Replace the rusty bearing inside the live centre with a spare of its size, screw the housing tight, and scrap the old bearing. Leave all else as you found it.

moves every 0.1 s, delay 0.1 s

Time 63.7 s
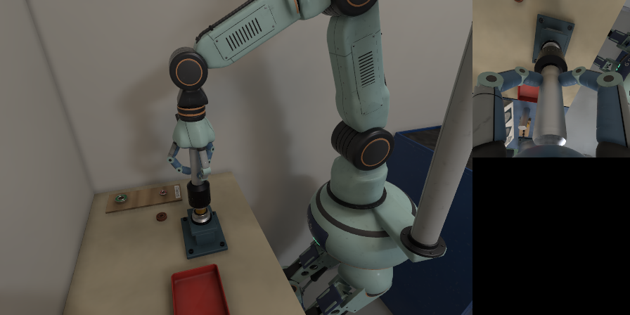C530 R477590382500600500600500498024t500479632i517509633m483510633e554492400

R501517500
R501516500
R501512500
R501507500
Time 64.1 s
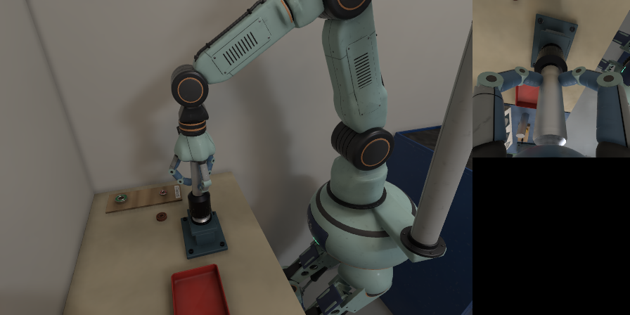C530 R477599382500600500600500498024t500479632i517509633m483510633e550493399

R501502500
Rt500511493i481491486m518490486
hold
hold
R500499500500506500500
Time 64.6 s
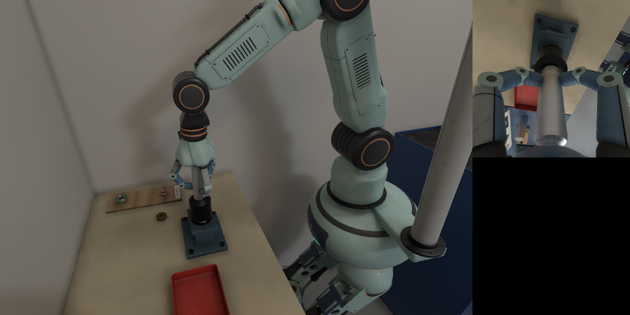C530 R478600382500600500600500498024t500479632i517509633m483510633e550493399

R500499500500513500500
R500499500500523500500
R500499500500532500500
R500499500500543500500
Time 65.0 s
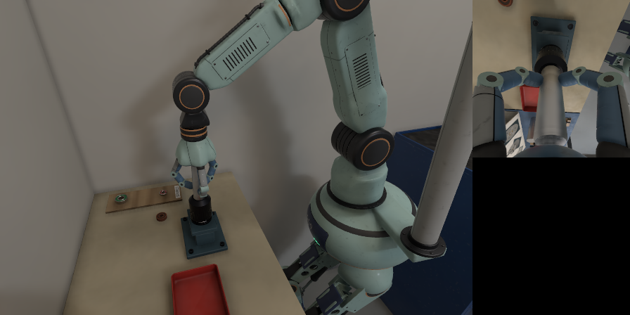C530 R478600382500600500596500473024t500479632i517509633m483510633e550493399

R500499500500553500500
R500499500500557500500
R500499500500558500500
R500499501500558500500
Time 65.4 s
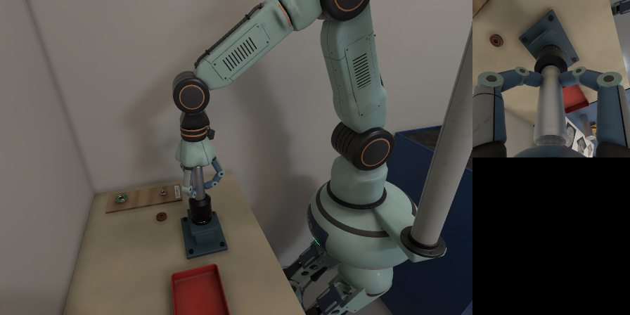C530 R478600382500600500550500413024t500479632i517509633m483510633e550493399

R500499501500558500500
R500499501500557500500
R500499501500557500500
R500499501500558500500
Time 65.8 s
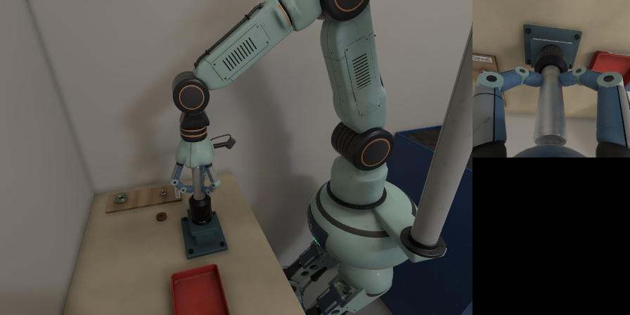C530 R477600382500600500467500406024t500479632i517509633m483510633e550493399

R500499501500558500500i480492485m519490485
R500499501500558500500
R500499501500558500500
R500499501500558500500
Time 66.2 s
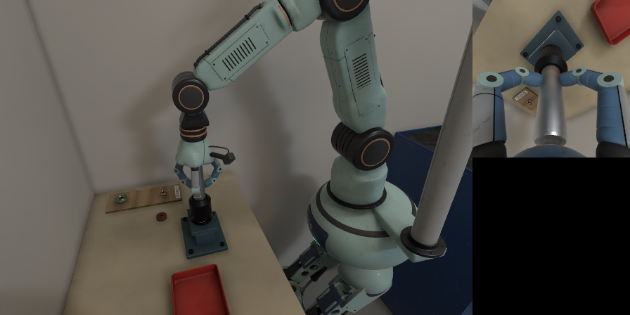C530 R477600382500600500407500464024t500479632i517509633m483510633e550493399

R501499501500558500500
R501499501500557500500
R501499501500557500500
R501499501500558500500
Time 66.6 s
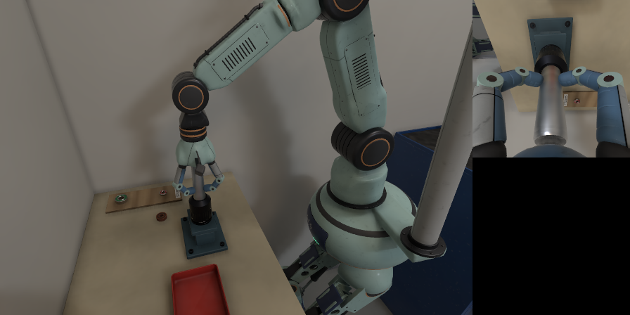C530 R477600382500600500412500547024t500479632i517509633m483510633e550493399

R501498500500558500500
R501498500500557500500
R501498500500557500500
R501498500500557500500
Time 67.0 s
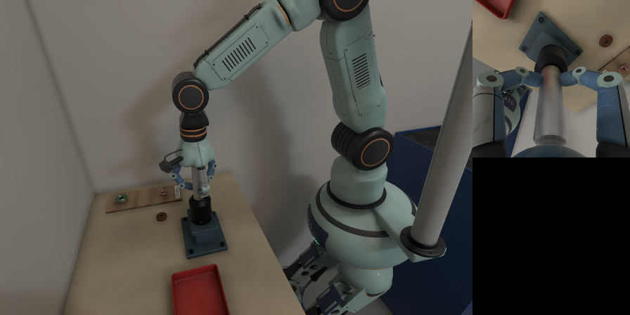C530 R477600382500600500479500598024t500479632i517509633m483510633e550493399

R501498500500558500500
R500498500500558500500
R500498500500556500500
R500498500500549500500
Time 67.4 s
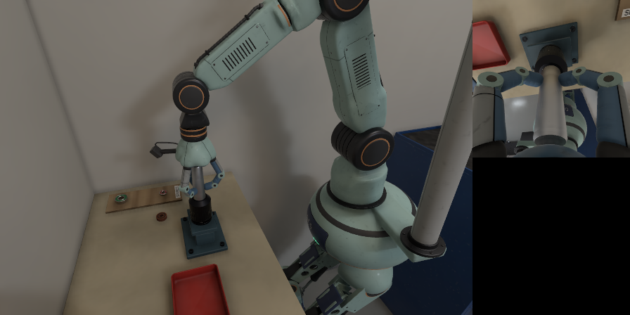C530 R477600382500600500560500580024t500479632i517509633m483510633e550493399

R500498500500538500500
R500498500500521500500
R500498500500507500500
hold
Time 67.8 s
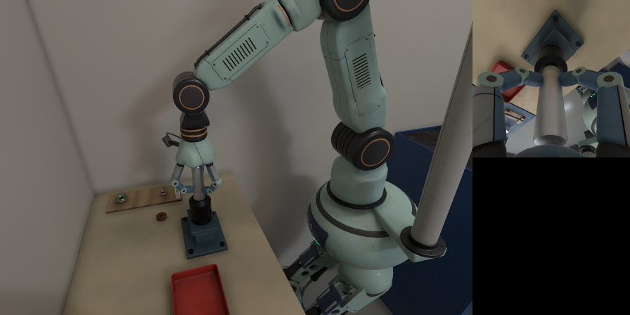C530 R477600382500600500589500545024t500479632i517510633m483510633e550493399

hold
R500501500500498500500t500505497i489496493m510495493
R500501500500495500500t500499500i499500500m501500500
R500501500500488500500t500498500i502501500m499501500
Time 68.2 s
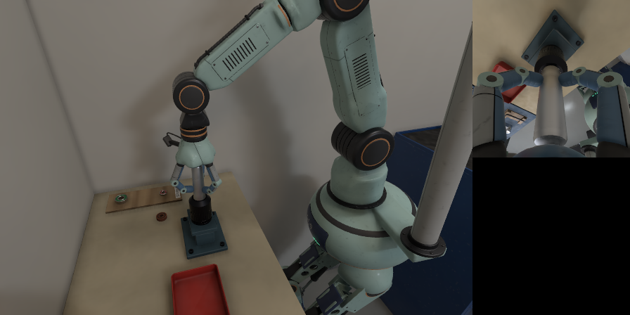C530 R477600383500600500588500547024t500479632i517510633m482510633e550493399

R500500500500478500500t500496500i504502500m497502500
R500500500500463500500
R500500500500451500500
R500500500500445500500i502501500m499501500
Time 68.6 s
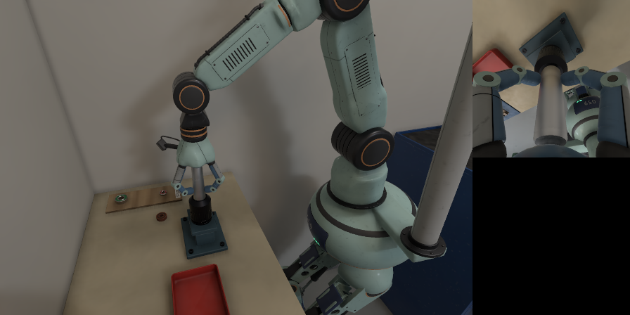C530 R477600382500600500561500579032t500475632i520512633m479511633e550493399

R500500500500444500500t500500501
R500500500500444500500
R500500500500444500500m500500499
R500500500500443500500
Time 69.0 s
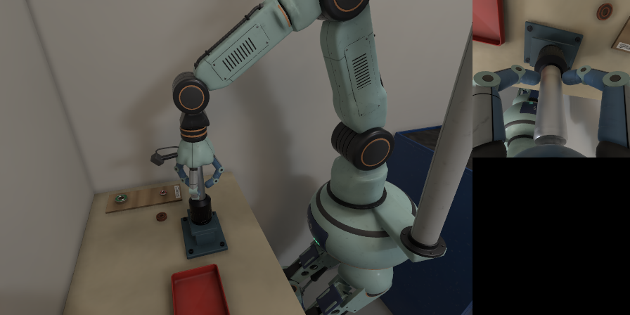C530 R477600382500600500472500596034t500475633i522513633m479512633e550493399

R500500500500444500500i499500500
R500500500500444500500
R500499500500444500500
R500499500500443500500
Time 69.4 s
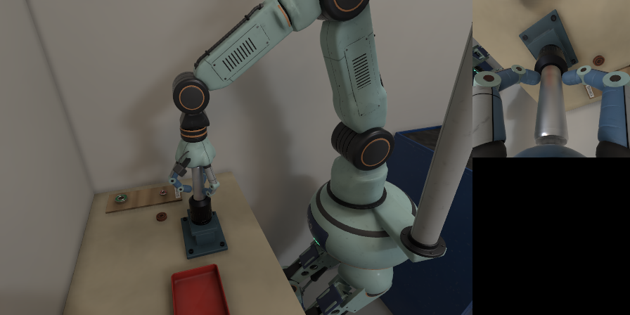C530 R477600382500600500415500552033t500475633i521513633m479512632e550493399

R500500500500444500500
R500500500500444500500
R500500500500444500500
R500500500500444500500
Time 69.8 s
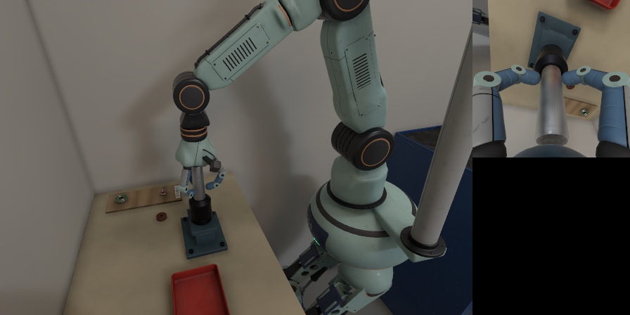C530 R477600382500600500404500471033t500475633i521513633m479512632e550493399

R500500500500443500500
R500500500501444500500
R500499500501444500500
R500499500500443500500
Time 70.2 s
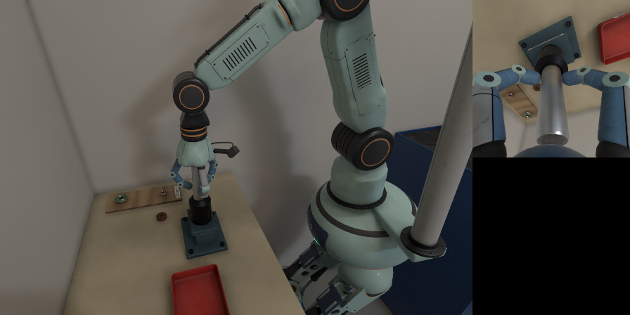C530 R477600383500600500458500409033t500475633i521513633m479512632e550493399

R500500500500443500500
R500500500500444500500
R500500500500445500500
R500500500500452500500
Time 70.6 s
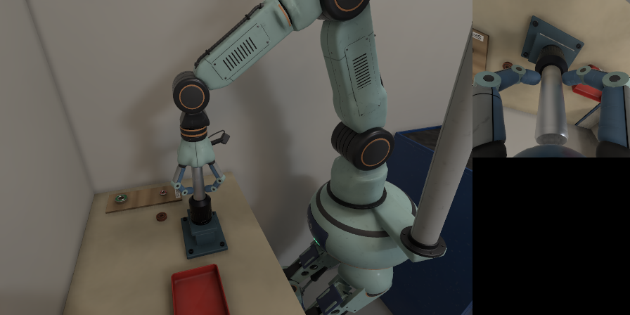C530 R477600382500600500539500408033t500475633i521513633m479512632e550493399

R500500500500463500500
R500500500500479500500
hold
hold
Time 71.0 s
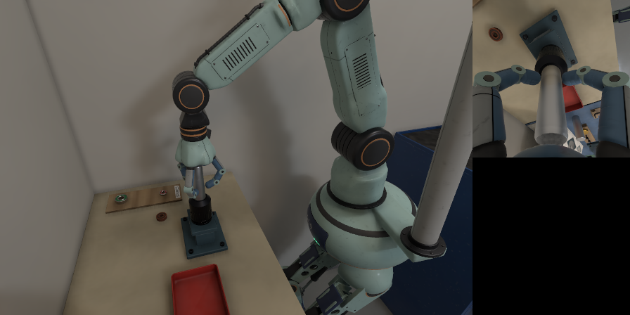C530 R477600382500600500576500435033t500475633i521513633m479512632e550493399

hold
R500500500500501500500t500505500i495497500m504498501
R500500500500502500500m504498501
R500500500500505500500t500505500i496497500m504498500
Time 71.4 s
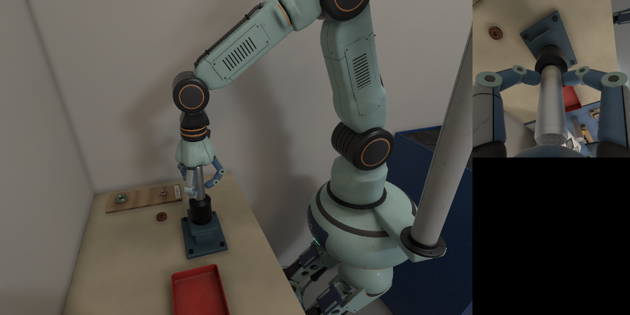C530 R477600382500600500575500434027t500478633i518511633m481511633e550493399

R500500500500510500500t500501499i497498498m504498498
R500500500500520500500t500506496i490494493m510494493
R500500500500531500500t500510492i484492488m515490488
R500500500500544500500t500510493m514490489
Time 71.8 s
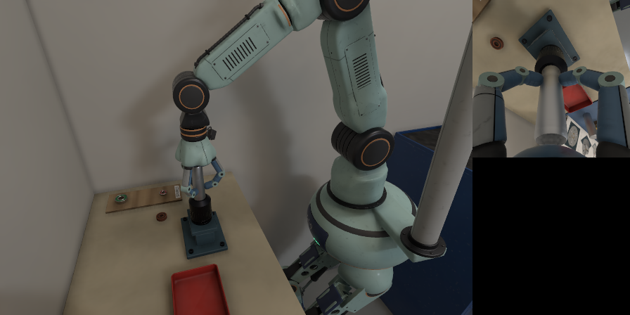C530 R478600382500600500545500411024t500480632i517509632m483511632e550493399

R500499500500554500500t500508495i486494491m513491491
R500499500500559500500m512491491
R500499500500560500500i487494492m512491492
R500499500500560500500t500507496i487495492m511492492
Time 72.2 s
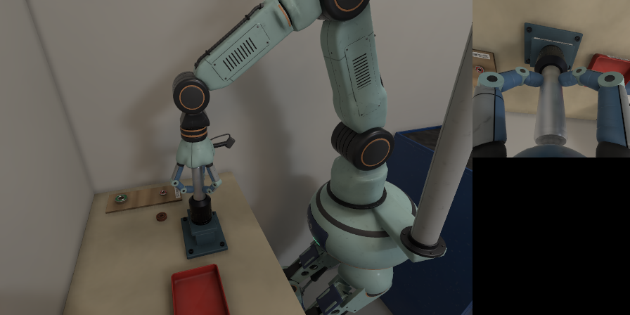C530 R478600382500600500471500404024t500480632i517509632m482511632e550493399

R500499501500559500500
R500499501500559500500
R500499501500560500500i488495493m510492493
R500499501500560500500
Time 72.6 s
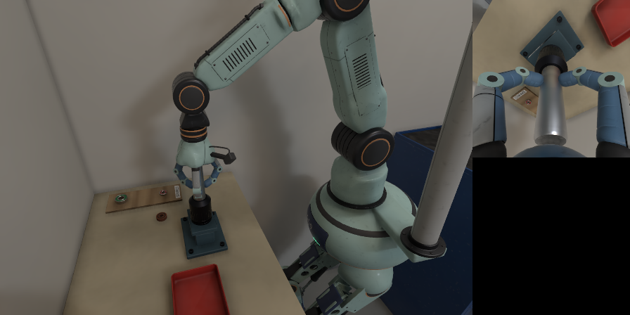C530 R477600382500600500407500462024t500480632i517509632m483511632e550493399

R500499501500560500500
R500499501500560500500t500506496i488496493
R500499501500559500500
R500499501500560500500m509492493
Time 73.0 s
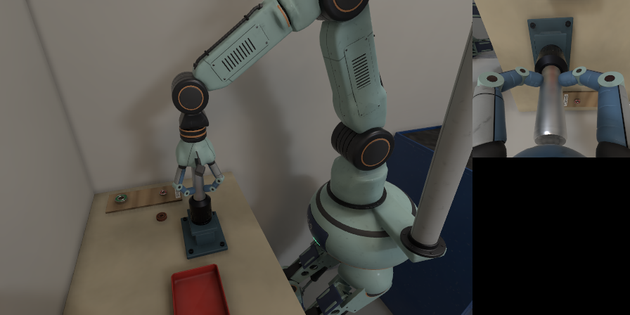C530 R477600382500600500413500549024t500480632i517509632m482511632e549493399

R501499501500560500500i488497493
R501499501500560501500
R501499501500560501500
R501499500500560500500
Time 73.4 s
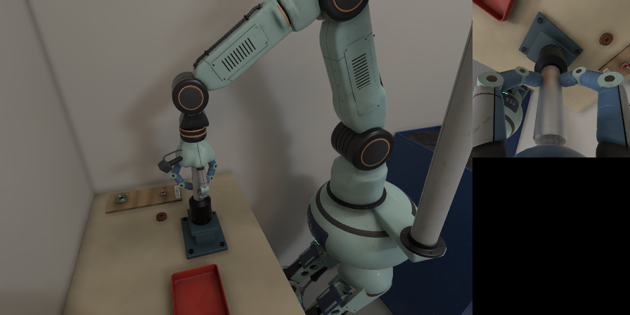C530 R477600382500600500484500599024t500479632i517510632m482510632e550493399

R501499500500560500500
R501499500500559500500
R501499500500558500500
R501499500500551500500
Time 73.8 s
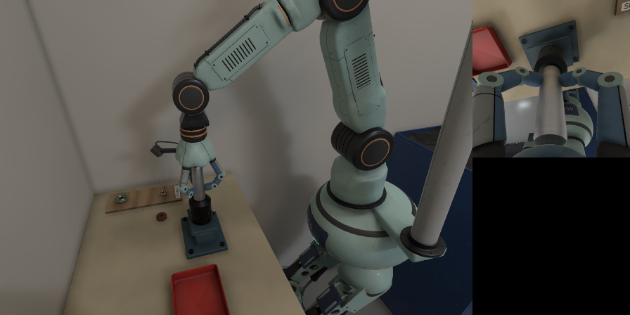C530 R477600383500600500572500569024t500479632i517510632m482510632e550493399

R501499500500541500500
R500499500500524500500
hold
hold
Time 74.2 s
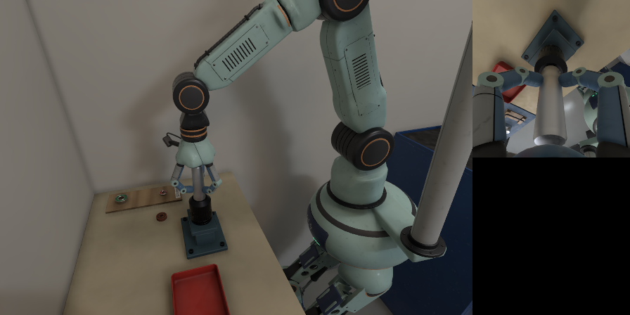C530 R477600383500600500589500545024t500479632i517510632m482510632e550493399

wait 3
R500498499
hold
hold
R500498499500498500500t500503498i494498497m506496497
R500498499500495500500t500499500i499500500m501500500
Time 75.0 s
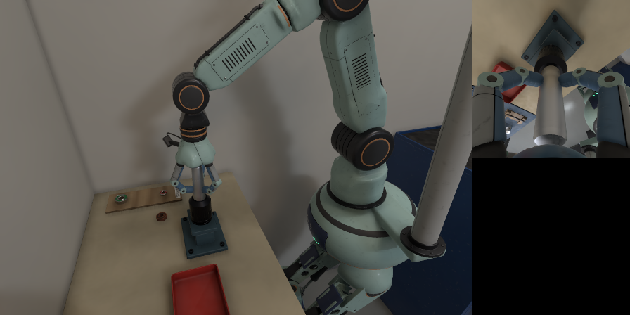C530 R477600383500600500589500546024t500479632i517510632m482510632e550493399

R500498499500488500500t500498500i502501500m498501500
R500499500500479500500t500497500i503501500m497502500
R500499500500464500500m498501499
R500500500500451500500
